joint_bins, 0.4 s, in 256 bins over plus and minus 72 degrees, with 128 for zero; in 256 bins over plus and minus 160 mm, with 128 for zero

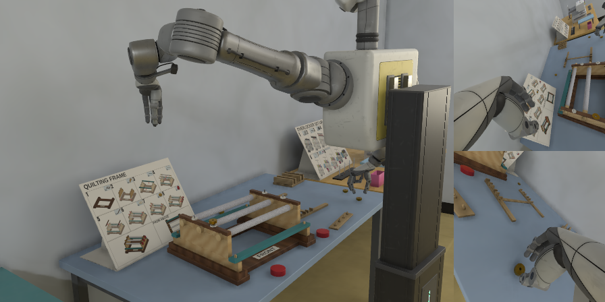R joints 8 70 -41 60 138 -37 -85, 411 -669 51, 0 1 -100, 87 50 0, 34, tips 14 25 135, 26 76 136, 7 76 136, -11 44 71. L joints 75 106 -72 121 113 -48 -12, 534 426 531, 0 0 -100, -76 64 0, 28, tips 15 -28 134, 25 -73 135, 7 -73 135, -11 -73 131. Torso joints 931. Base. Camera -598 1245 739, 69 -69 -22, -71 -70 -3

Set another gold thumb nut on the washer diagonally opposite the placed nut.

128 127 129 127 128 128 127 85 128 128 128 128 128 128 128 128 128 128 128 128 128 128 128 128 128 128 128 70 128 128 128 128 128 128 128 128 128 128 128 128 128 128 128 128
